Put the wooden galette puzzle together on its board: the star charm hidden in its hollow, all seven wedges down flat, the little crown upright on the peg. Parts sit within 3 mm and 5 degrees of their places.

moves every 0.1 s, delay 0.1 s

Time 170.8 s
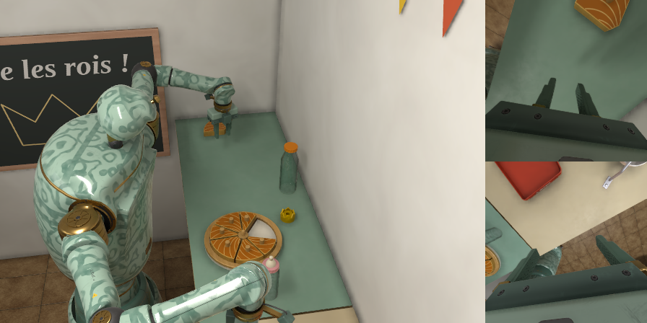C538 R504763421500600500486500401110e436729406 L481802683496600503586502550039e412731675

L485500560506485504500
L486501558506486504500
L488502550505488504500
L490505540504490503500
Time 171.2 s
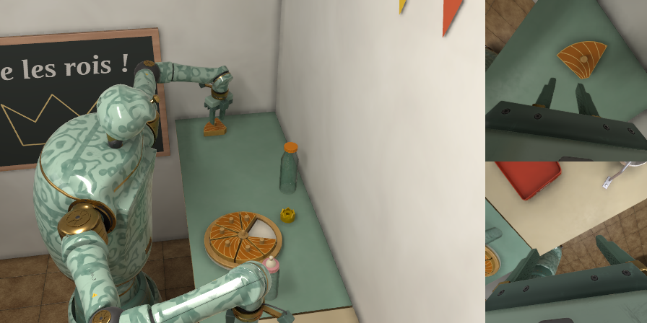C538 R504763421500600500486500401110e435728406 L474802709488599510573502569039e416730675

L494509526504494502500
L498511513502497501500
L500512505
L500510502e502507500
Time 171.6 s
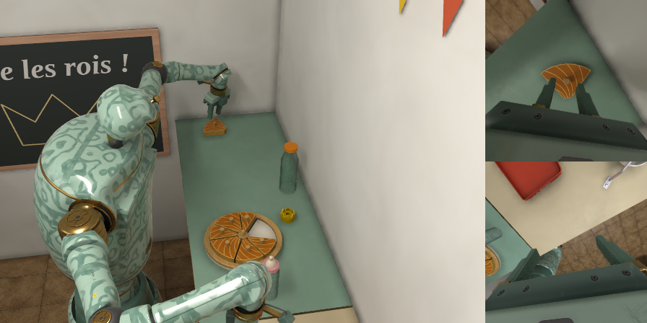C538 R504763421500600500486500401110e435728406 L471806721484598512565502576039e422731675

L500507500e501505500
hold
L500501500
L500500500
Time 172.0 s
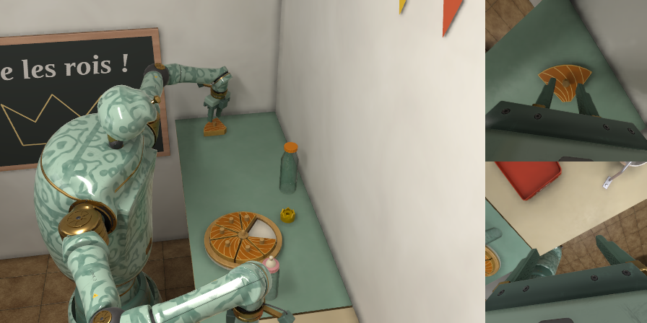C538 R504763421500600500486500401110e436728406 L471809721484598512565501576039e423733675

hold
hold
L499505500
L499511501
L500514501
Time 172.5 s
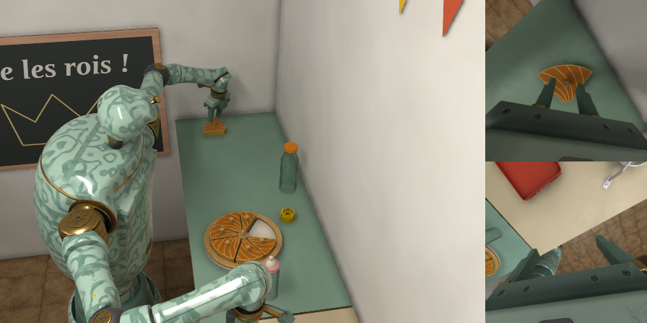C538 R504763421500600500486500401110e436728406 L471810721484598512565501576039e423733675

L500515500501501500500
L500510500
L500505500500500500460
hold
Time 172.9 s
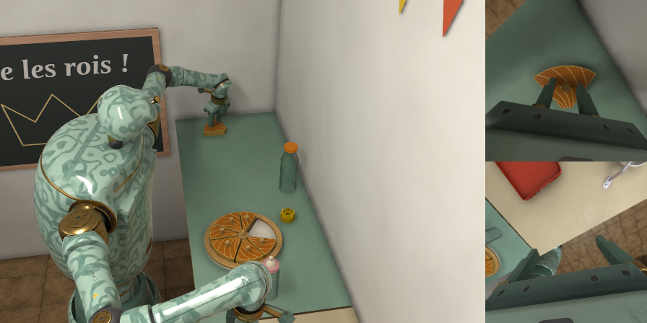C538 R504763421500600500486500401110e436728406 L471816721484598513565501576039e426734675

L500501500
hold
hold
L499495500
L499488500
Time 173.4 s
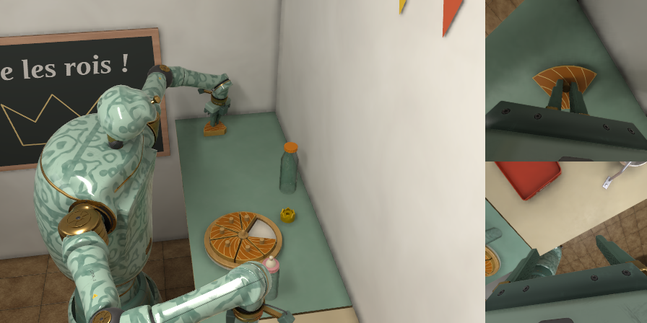C538 R504763421500600500486500401110e436728406 L471816721483598513565501576014e426734675

L500473499
L501461495500502500500
L503463486500506500500
L507473475500510500500e482496499
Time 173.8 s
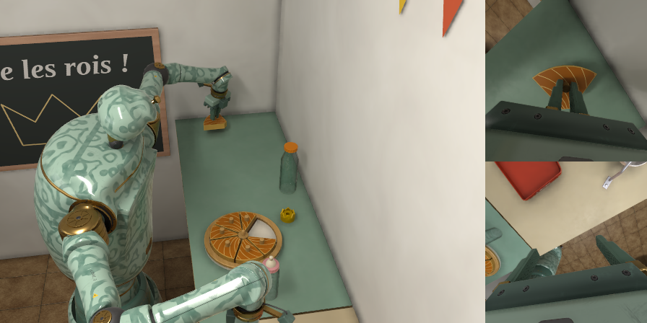C538 R504763421500600500486500401110e436728406 L471806721484598513566501575014e422732675

L512485461500516500500
L516494451500520500500
L516499445499522500500
L517500443499523500500
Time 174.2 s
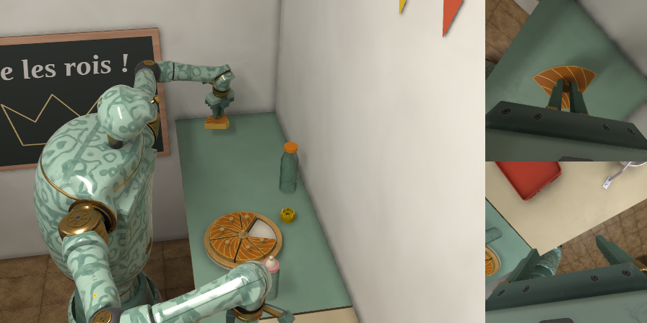C538 R504763421500600500486500401110e436728406 L476798705488598517582500558014e415729675

L517500442499524500500e504501500
L517500441499524500500e508504501
L518500441499524500500e515504501
L517500442499523500500e520502501
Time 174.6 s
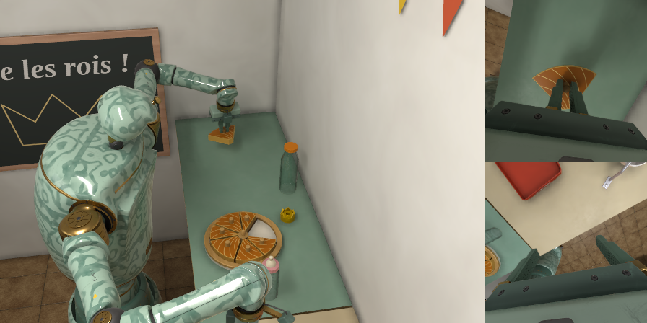C538 R504763421500600500486500401110e436729406 L484798680494598520597500525014e416729675

L517500442499523500500e526505500
L518499441499524500500e531507499
L518500441499524500500
L517500442500523500500
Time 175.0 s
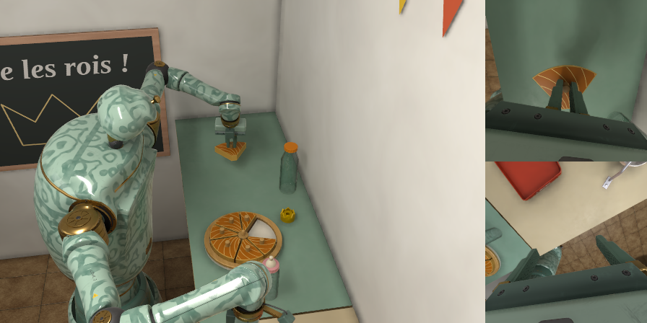C538 R504763421500600500486500401110e436728406 L492798654502598521599500490014e427731675

L517500442500523500500
L517499441499524500500
L517499442499524500500
L516499442499523500500
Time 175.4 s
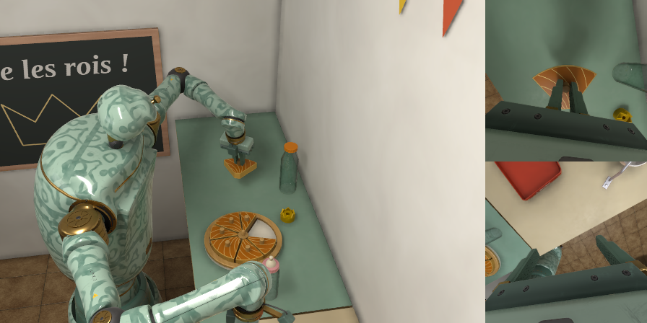C538 R504763421500600500486500401110e436728406 L499798628509598519589501455014e446736671

L516499442500523500500e549508474
L517499442500523499500e547505471
L517499442499523499500
L516499442499523500500
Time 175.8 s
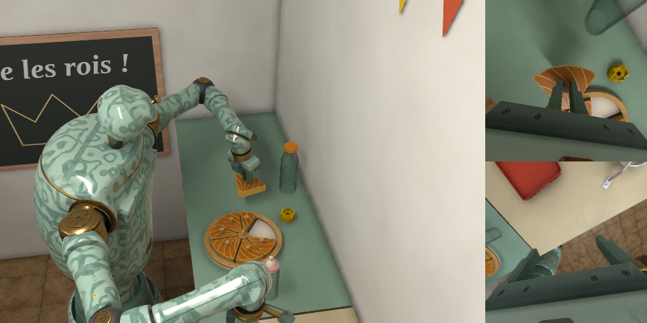C538 R504763421500600500486500401110e436728406 L507798602515598514567501426014e468740660

L516499442500523500500
L516499444500523499500
L513500451499520499500
L510501461499516500500
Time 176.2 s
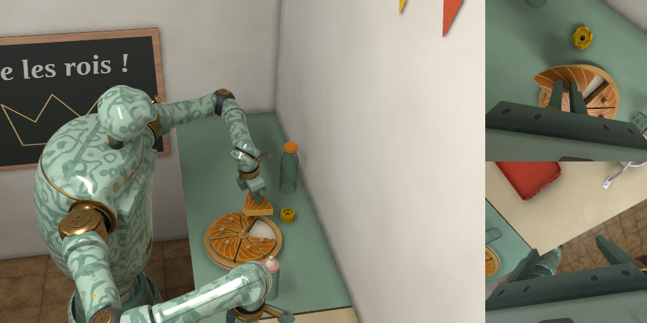C538 R504763421500600500486500401110e436728406 L514798577519598508538501407014e485741642

L507502476499510500500
L504503489500505500500
L501503496
L500503499
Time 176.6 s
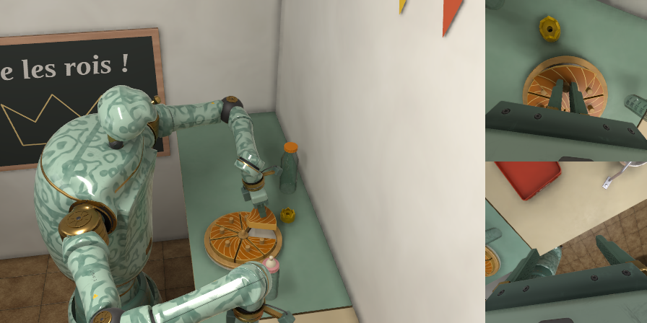C538 R504763421500600500486500401110e436728406 L517800565520598504521500402014e491742633

hold
hold
hold
hold
L499499501
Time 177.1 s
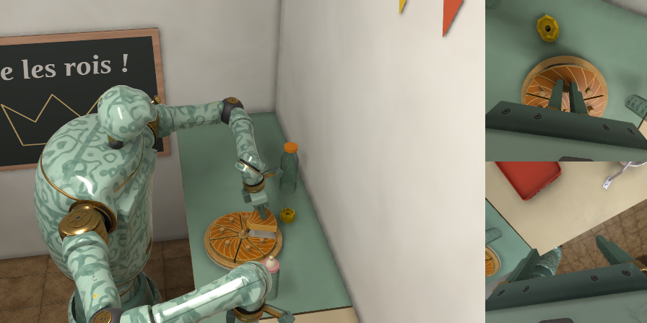C538 R504763421500600500486500401110e436728406 L518801565520598504521500402014e491743633

hold
L499499501
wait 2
L500502500
L500506501
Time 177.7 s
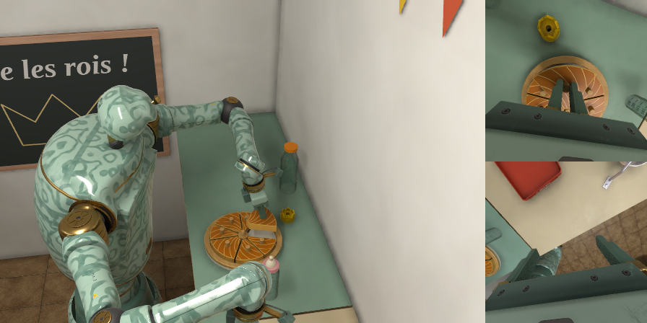C538 R504763421500600500486500401110e436728406 L517801565520598504521500402014e491743633

L500513501499500500500
L500518500
L500519500
L500518500
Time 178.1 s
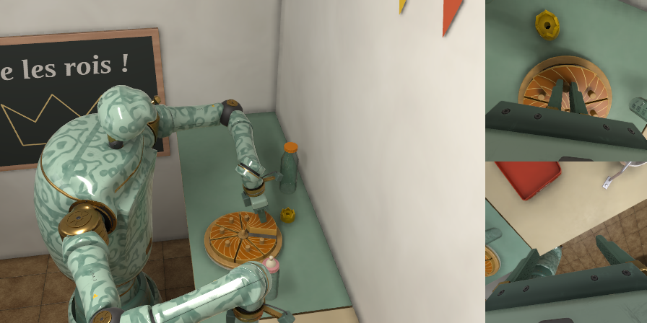C538 R504763421500600500486500401110e436728406 L518807565519598504521500402014e490746633

L499514500
L499508500
L499503500
L500501500500500500511
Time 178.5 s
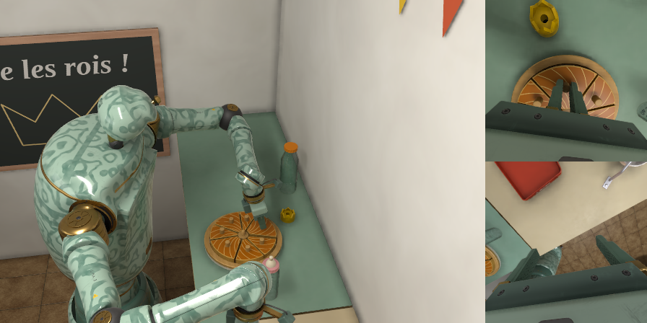C538 R504763421500600500486500401110e436728406 L518813565519598504521499402014e490749633

hold
hold
hold
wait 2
L499495500
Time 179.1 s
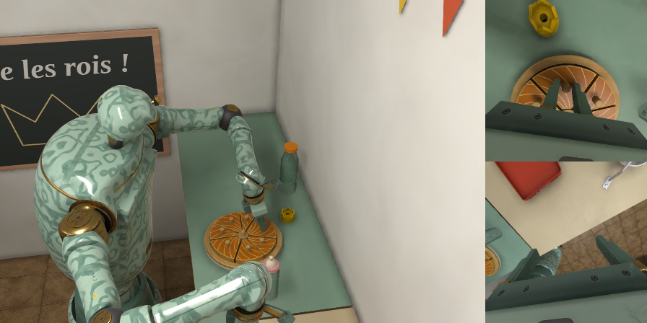C538 R504763421500600500486500401110e436728406 L518813565519598504521499402025e490749633

L499488501
L501479502
L503473504500498500500e501488502
L511478511500494500500e499491504
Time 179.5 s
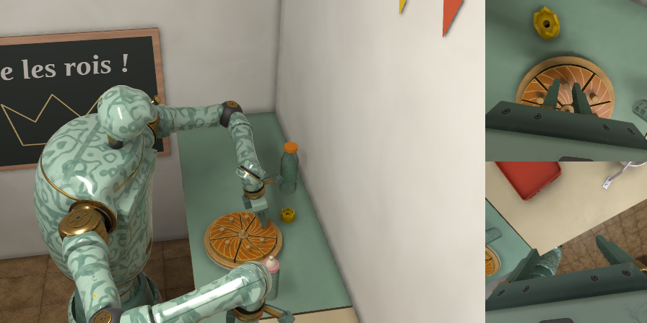C538 R504763421500600500486500401110e436728406 L518807566520598504522499402025e490747633

L521487519501490501540
L531495529501485501540
L538499536500482500540
L537502535500483500500
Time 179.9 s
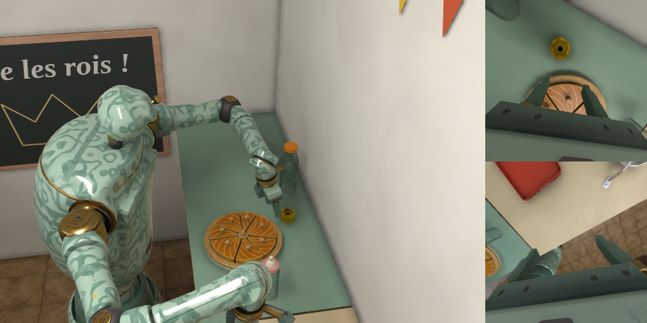C538 R504763421500600500486500401110e436728406 L529802576517598508539500408071e489743636

L531505530501485500500
L520509519501490500500
L509511509500495500500
L503512503
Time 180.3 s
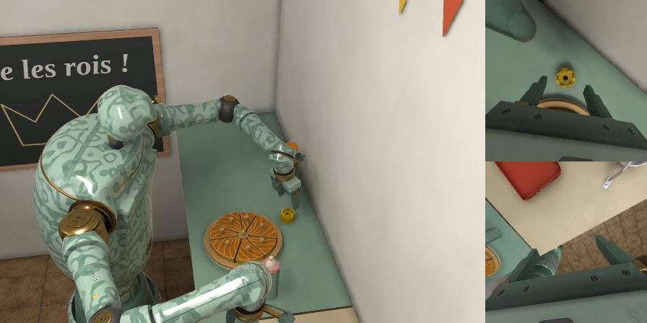C538 R504763421500600500486500401110e436728406 L541805586515598511556501417071e488743637

L500510501
L500506500
L499503500
hold
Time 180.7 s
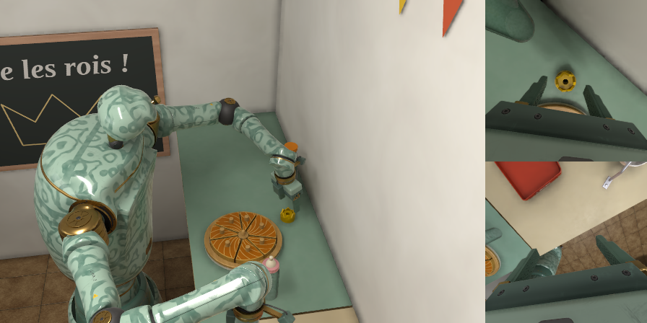C538 R504763421500600500486500401110e436728406 L541809587515598511557501418071e488746637

L499500500
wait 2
L500504499
L500510499500500499500
L500517499
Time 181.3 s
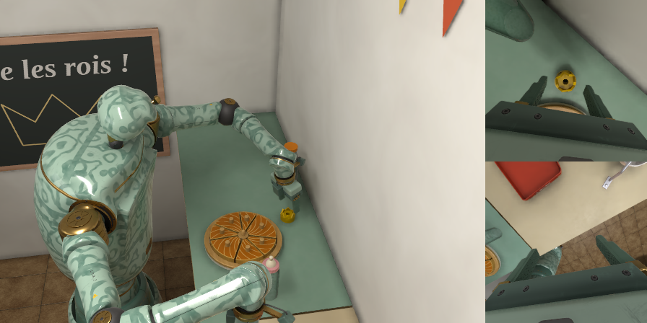C538 R504763421500600500486500401110e436728406 L541810587515598511557501418071e488746637

L500521499
L500521500
L499518500
L499511500
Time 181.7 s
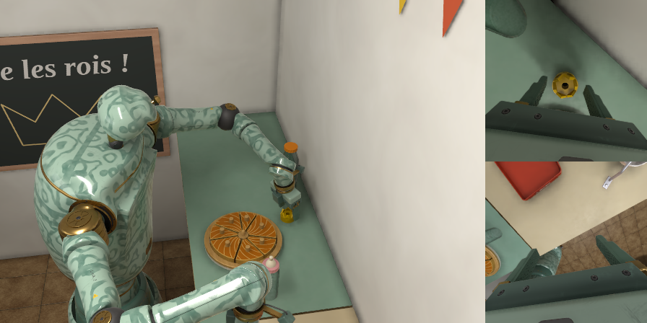C538 R504763421500600500486500401110e436728406 L542819586515598512557501418071e488751635

L500505501500500500460
L500502501500500500460
L499501500500500500460
L499501500500500500490
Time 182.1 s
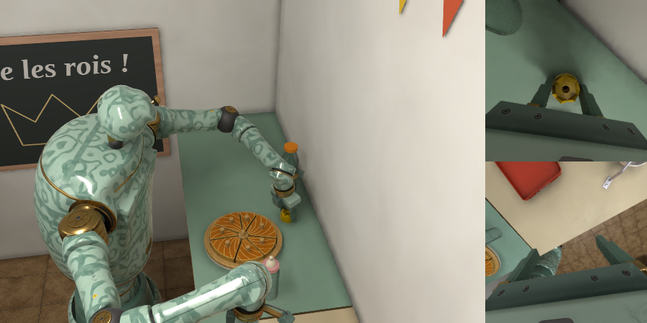C538 R504763421500600500486500401110e436728406 L542822587515598512557501418049e488752635

L499501500500500500490
L499501500500500500490
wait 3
L499496500
L499488500
L498471499e500489504
L495458497500499500500
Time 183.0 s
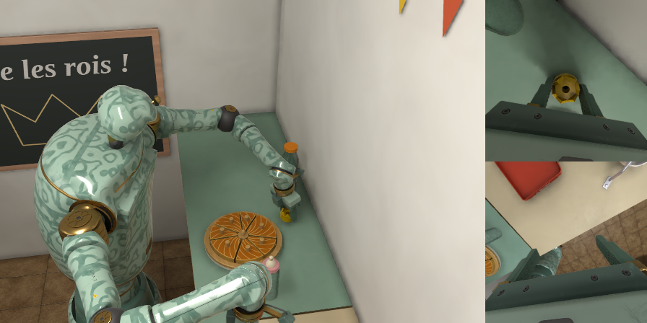C538 R504763421500600500486500401110e436728406 L541820586516598512557501418049e488751635

L486458490500496500500
L475466482500493500500
L463479472500489500500
L453492465500487501500
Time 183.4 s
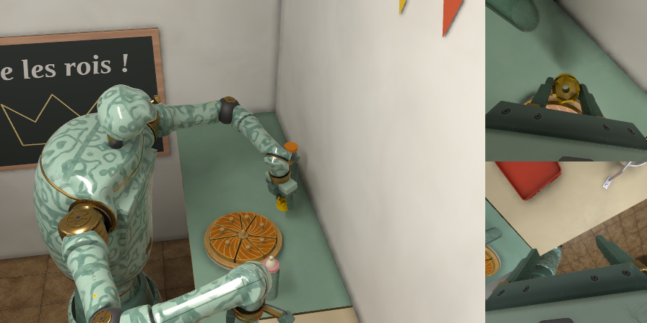C538 R504763421500600500486500401110e436728406 L535803582515598512561500421049e489744637

L447499460500486501500
L447501460499485500500e513500474
L453502465499487500500e513496473
L462503472500490501500e510500475
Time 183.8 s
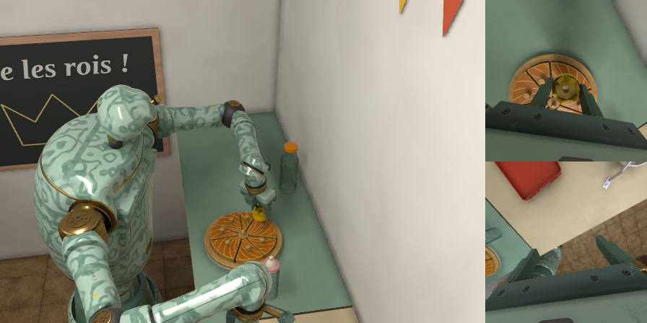C538 R504763421500600500486500401110e436728406 L514801566513598516576500436049e493743628

L475505482500493501500e505505482
L487507492499496501500e501507492
L495507497e501503497
L499506499e501499498
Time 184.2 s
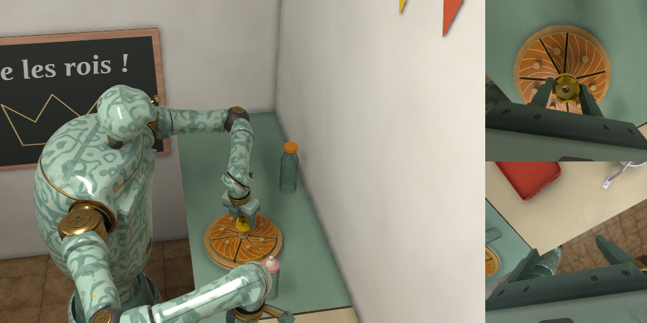C538 R504763421500600500486500401110e436728406 L502803558510598517583501445049e496745621

L500503500e500498499
L499501500e500496499
hold
hold
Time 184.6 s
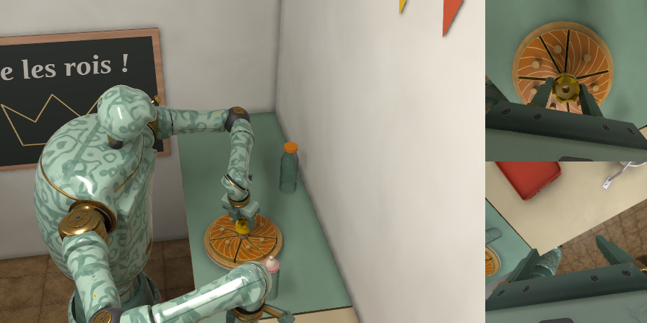C538 R504763421500600500486500401110e436728406 L502805557510598517583501445049e496744620

hold
L499501501
L499504501501500500500
L500508501
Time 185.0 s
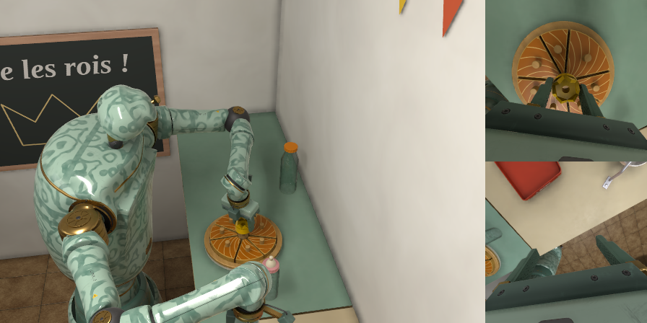C538 R504763421500600500486500401110e436728406 L502806557510598517583501445049e496744620

L500511500
L499512500
L499511500
L500508500
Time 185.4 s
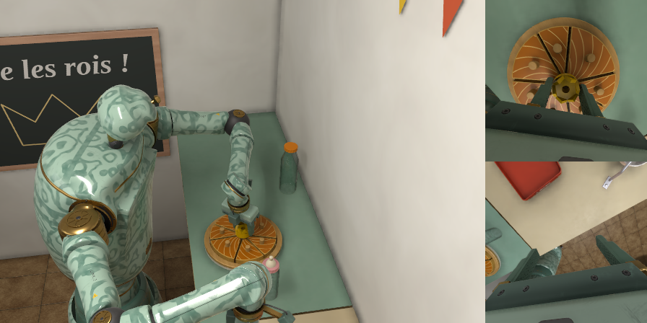C538 R504763421500600500486500401110e436728406 L502811557510598518583502445049e496746619

L500504500
hold
L499501501500500500512
hold
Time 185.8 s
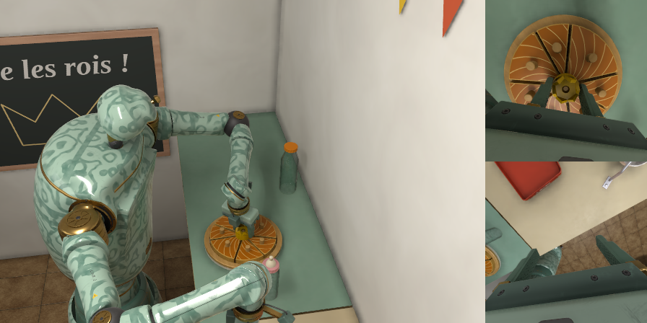C538 R504763421500600500486500401110e436728406 L502812557510598518583502445055e496747619

L500500500
hold
hold
hold
L499494500500500500503
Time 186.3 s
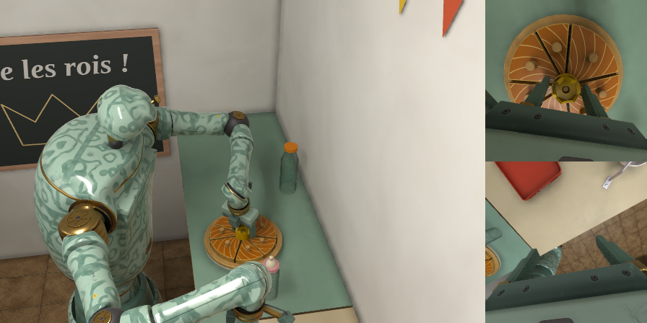C538 R504763421500600500486500401110e436728406 L502813557510598518583502445061e496748619

L499487501
L500475502
L500464505500500500540
L499462515500500500540
